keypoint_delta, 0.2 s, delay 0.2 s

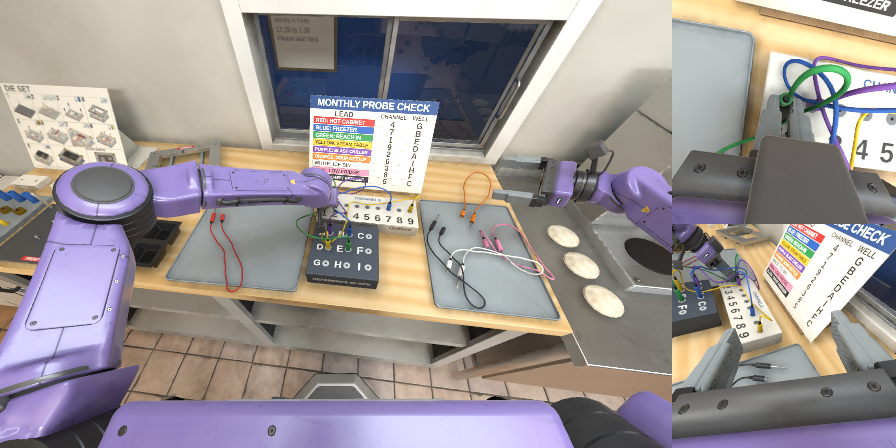R 412 371 441, -81 28 52, 46 -25 85, 94. L -34 529 511, 8 81 58, 99 -1 -13, 11. Base. Head 0 52. Camera 596, 0 78 62, 100 0 0

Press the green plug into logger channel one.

R500501502501499499501499499 L501501500513501498484500502 B500500500 E500499
